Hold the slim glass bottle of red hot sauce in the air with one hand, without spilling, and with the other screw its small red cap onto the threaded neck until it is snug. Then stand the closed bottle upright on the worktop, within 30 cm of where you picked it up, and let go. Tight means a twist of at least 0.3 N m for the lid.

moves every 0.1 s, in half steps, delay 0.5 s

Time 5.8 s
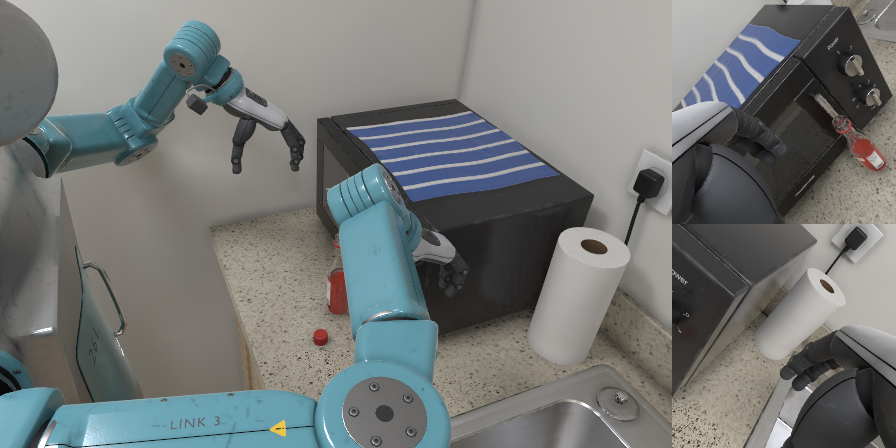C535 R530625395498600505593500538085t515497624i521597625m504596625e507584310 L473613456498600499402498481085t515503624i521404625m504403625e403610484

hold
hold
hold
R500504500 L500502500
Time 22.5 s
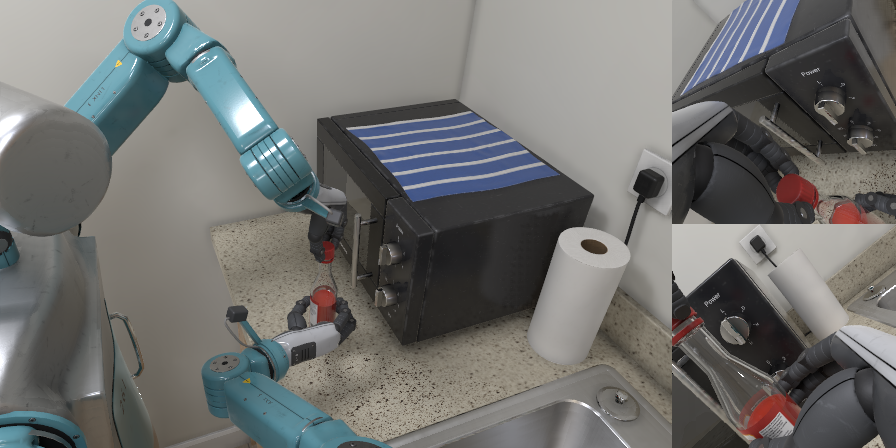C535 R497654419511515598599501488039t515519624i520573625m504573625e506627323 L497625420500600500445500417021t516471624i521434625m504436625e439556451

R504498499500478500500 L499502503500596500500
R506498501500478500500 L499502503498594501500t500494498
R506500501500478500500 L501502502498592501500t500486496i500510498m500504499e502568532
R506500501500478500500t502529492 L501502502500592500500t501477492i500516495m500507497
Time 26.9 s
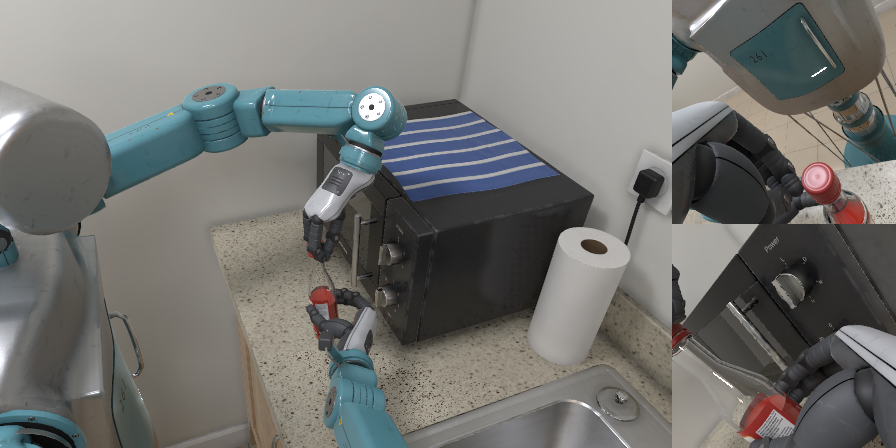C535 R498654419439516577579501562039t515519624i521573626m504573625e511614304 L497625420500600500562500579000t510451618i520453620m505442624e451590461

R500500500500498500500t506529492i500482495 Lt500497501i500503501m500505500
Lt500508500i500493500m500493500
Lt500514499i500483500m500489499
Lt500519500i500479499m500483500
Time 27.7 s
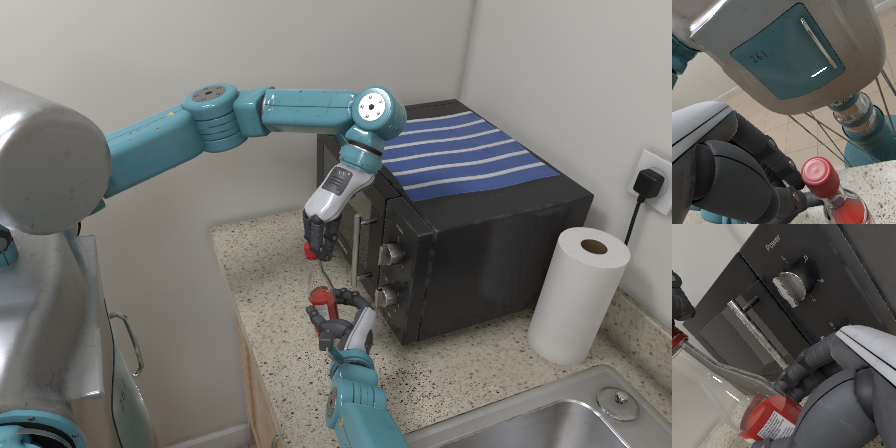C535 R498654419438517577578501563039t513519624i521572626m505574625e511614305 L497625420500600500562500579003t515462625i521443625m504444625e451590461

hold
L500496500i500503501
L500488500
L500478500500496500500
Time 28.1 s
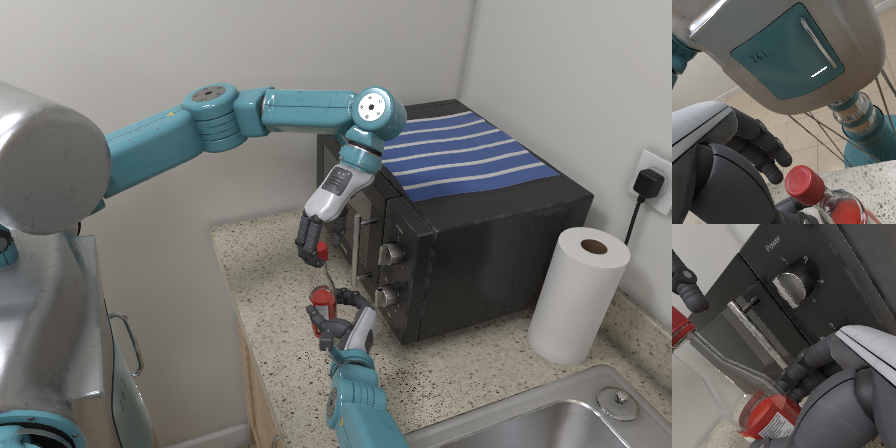C535 R498654419439516577578501562039t514519624i522572626m505573625e511614304 L497625420500600500562500579047t515483625i521418624m504423625e451590461

Rt505530491m499489497 L500470500500486500500
L500472500500470500500
L500480500500450500500
L500488500500436500500e458492545
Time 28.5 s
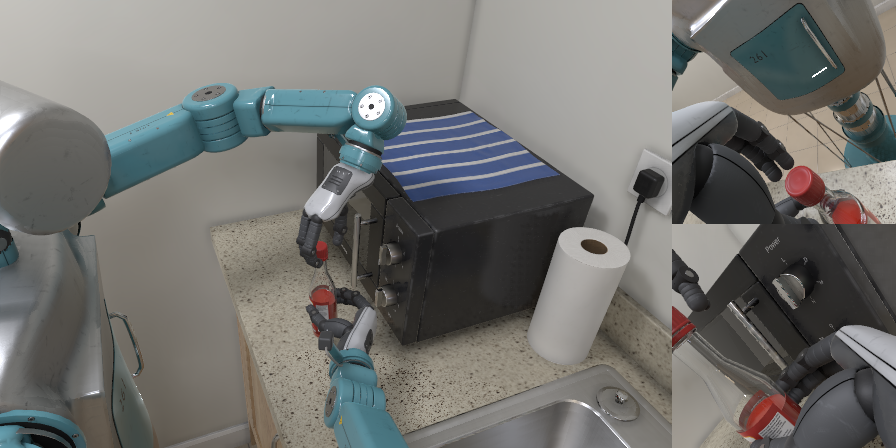C535 R498654419439516577578501562039t514519624i522572626m505573625e511614304 L497625420500600500562500579046t515484625i521422625m504423625e451590461

L500492500499432498500e449488549
L499496498499440498500e453488541
L497498499498456501500
L500498500498474501500
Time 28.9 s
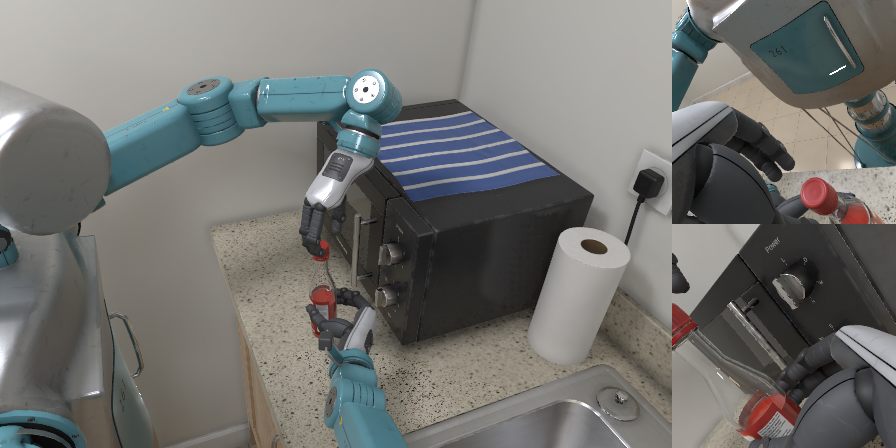C535 R498654419439516577578501562039t515519624i521572626m504573625e511614304 L497619420500600500548500588046t515484625i521423626m504423625e450588463

hold
hold
hold
R497500499501504502500 L498502501
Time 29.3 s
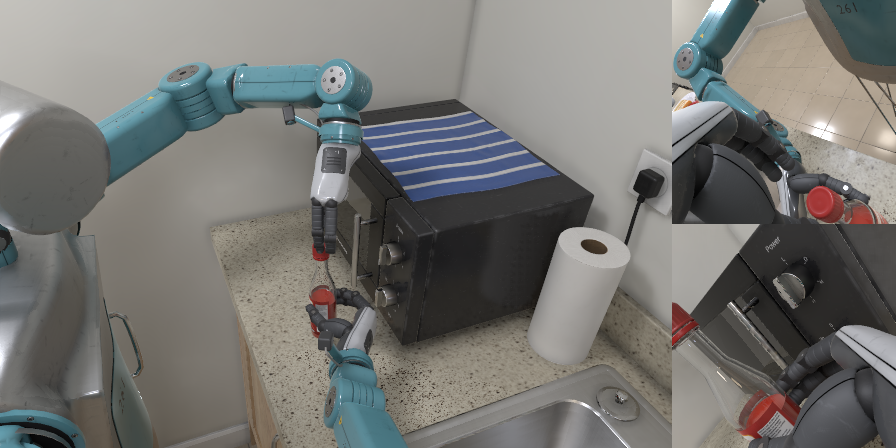C535 R498654419439516577578501562039t516519624i521572626m504573625e511614304 L497618420500600500505500600046t515484625i521423626m504423625e440585472

R496500501504510502500 L497504502t500499500i500501500
R494500502505516504500 L494506506t501495500i500503500m500502500
R492502503505520504500 L493508507t500498500i500502500
R492502503505520504500 L494512506t500496500i500503500
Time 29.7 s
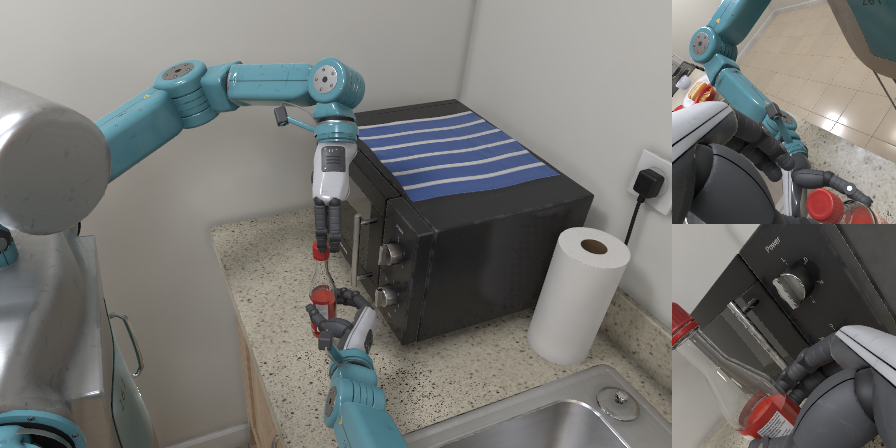C535 R498654419439516577578501562039t516519624i521572626m504573625e511614304 L497618420500600500497500600046t515484625i521423626m504423625e438585474

R494502502504514502500 L495516503t500499500i500501500m500502500
L497522502t500496500i500503500m500501500
R500500500500502500500 L498524501t500499500i500501500m500502500
L500520500
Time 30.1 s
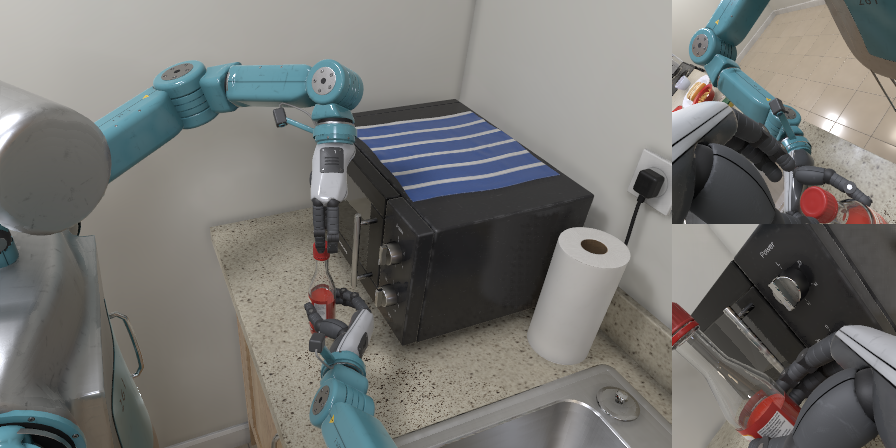C535 R497654420445513583584501555039t516519624i521572626m504573625e510615305 L496619421500600500497500600042t515482625i521425626m504424625e437586475

L500512500t500501500
R499498498 L500506500
hold
hold
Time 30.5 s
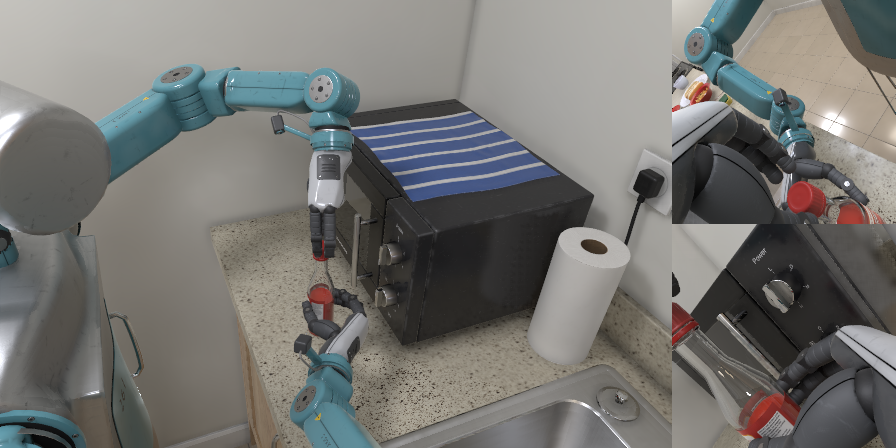C535 R497654420453511587588501548039t516519624i521572626m504573625e510616306 L495623422500600500497500600037t515479625i521427626m504426625e436588476

hold
L500498500
Lt500496500i500503500m500503500
Lt500494500i500506500m500505500
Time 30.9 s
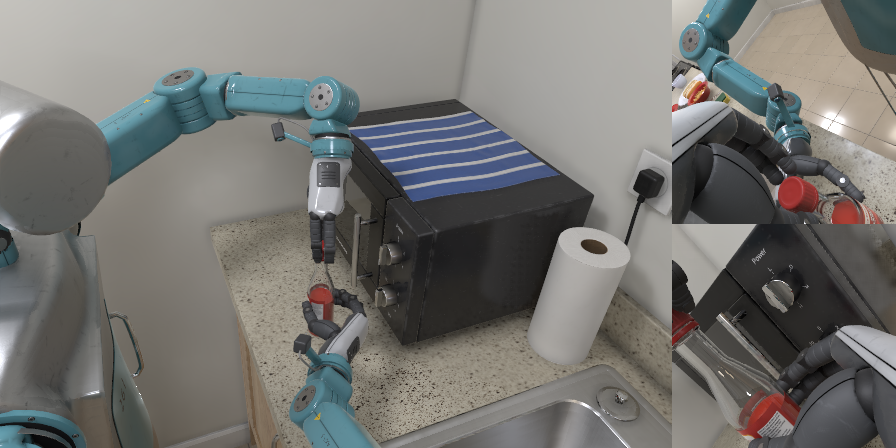C535 R497654420453511588588501547039t516519624i521572626m504573625e510616306 L495625422500600500497500600037t515479625i521427626m504427625e436589477

L497498499m500505500
Lt500495500i500505500m500505500
L500500500t500497500m500501500
Rt502530492i499482495m501490498 Lt500491497i500507498m500503499
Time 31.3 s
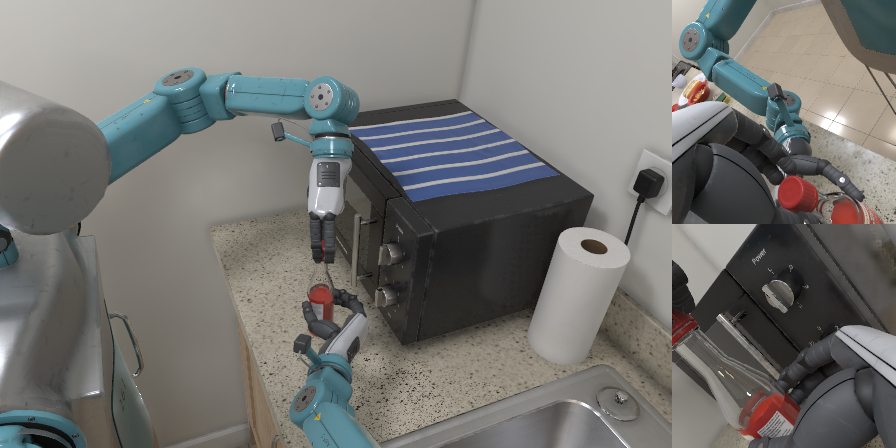C535 R497654420453511587588501547039t516519624i521572626m504573625e510616306 L495625422500600500497500600037t515479625i521427626m504427625e436589477

Lt501489497i500508498m500503499
Lt500493498i500505498m500502499
Li500505499
Lm500501500
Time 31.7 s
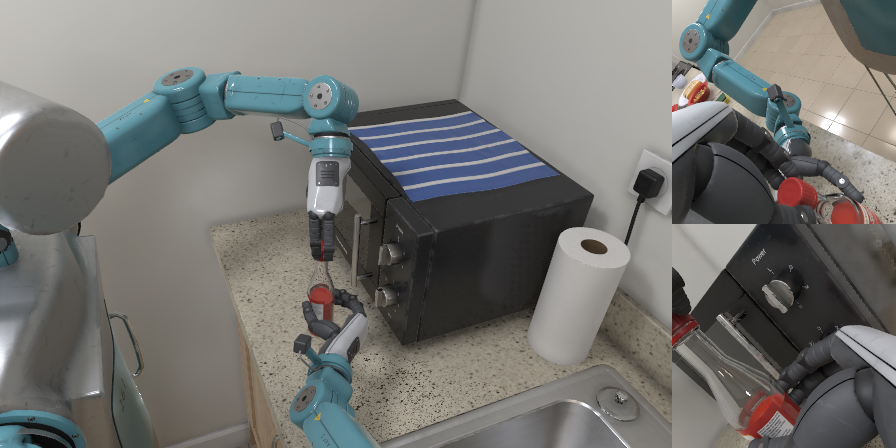C535 R497654420453511588588501547039t516519624i521572626m504573625e510616306 L495625422500600500497500600024t515473625i521434626m504433625e436589477

hold
Lt500495499i500504499
Lt500499500i500501500m500501500
Lt500501500i500499500m500499500
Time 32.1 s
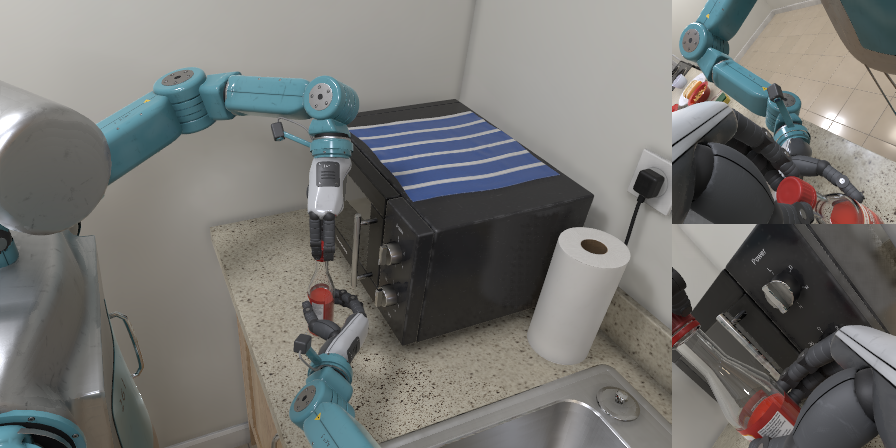C535 R497654420453511588588501547039t515519624i521572626m504573626e510616306 L495625422500600500497500600021t515471624i521435625m504434625e436589477

Lt500501500i500499500
Lt500502500i500498500m500498500
Lt500502500i500497500m500497500
Lt500506500i500494500m500494500
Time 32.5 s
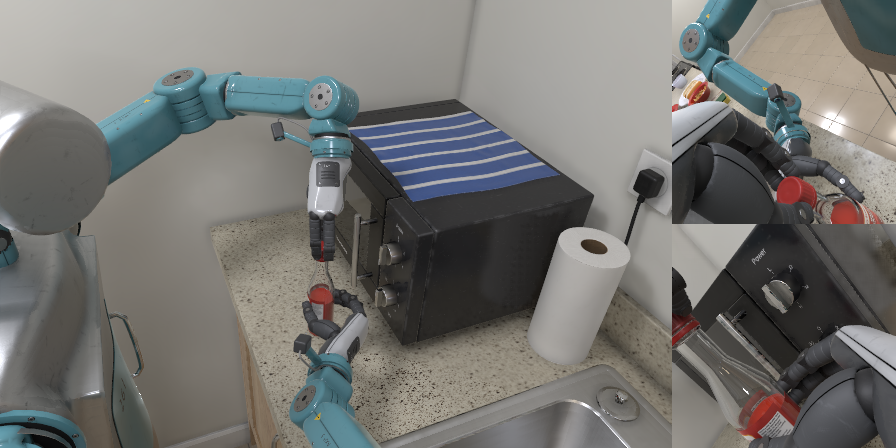C535 R497654420453511588588501547039t515519624i521572626m504573626e510616306 L495625422500600500497500600022t515471624i521435625m504434625e436589477

hold
Lt500505500
hold
hold
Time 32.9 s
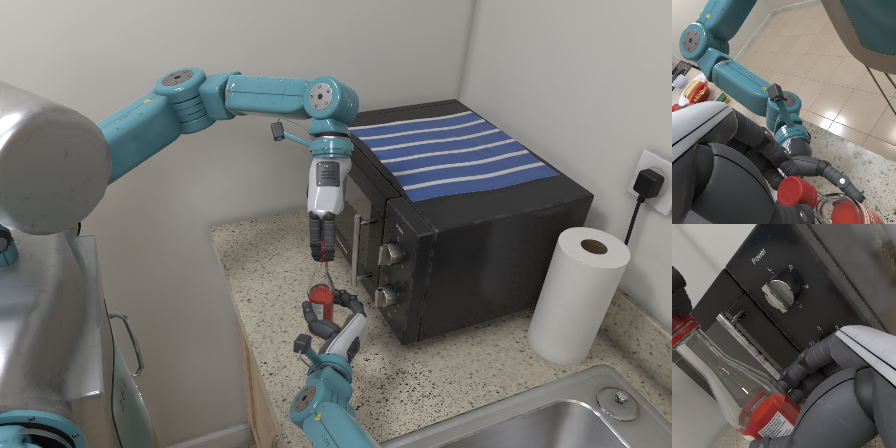C535 R497654420453511587588501547039t515519624i521572626m504573626e510616306 L495625422500600500497500600025t515473624i521432626m504432625e436589477

L502500499
L503500498
L503500498
hold
hold
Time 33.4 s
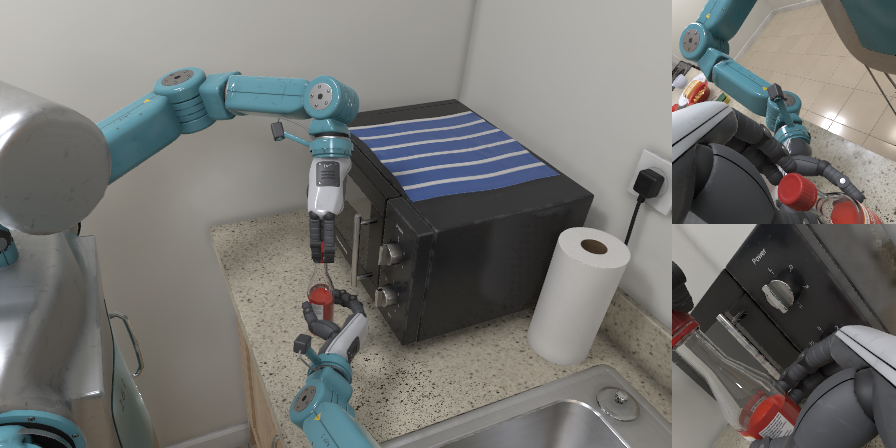C535 R497654420453511587588501547039t515519624i521572625m504573626e510616306 L495625422500600500497500600037t515479624i521427626m504427625e436589477

L498500497
L495502496
hold
hold
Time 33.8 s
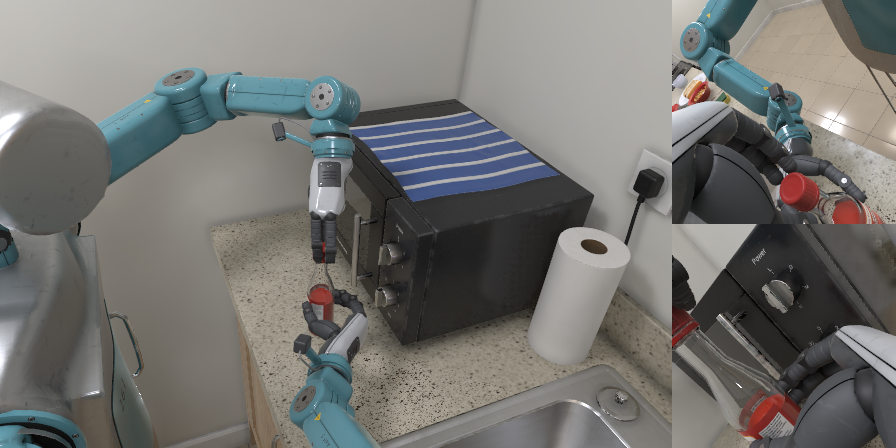C535 R497654420453511588588501547039t515519624i521572625m504573626e510616306 L496625421500600500497500600037t515479624i521427626m504427625e436589476

Rt504530491
Lt500494500i500506500m500505500
hold
Li500506500m500505500
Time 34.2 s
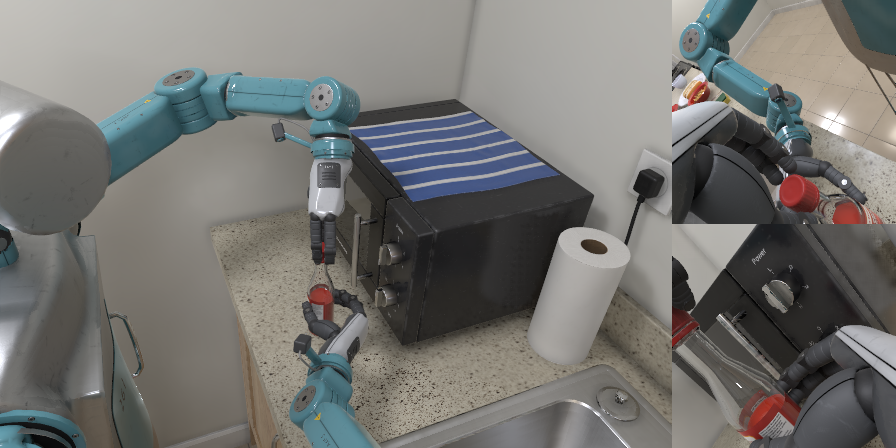C535 R497654420453511587588501547039t515519624i521572625m504573626e510616306 L495625421500600500497500600037t515479624i521427626m504427625e436589476

Lt500496500i500504500m500505500
Li500504499m500501500
Lt501490498i499508498m500503499
Lt501486496i499511497m500503499
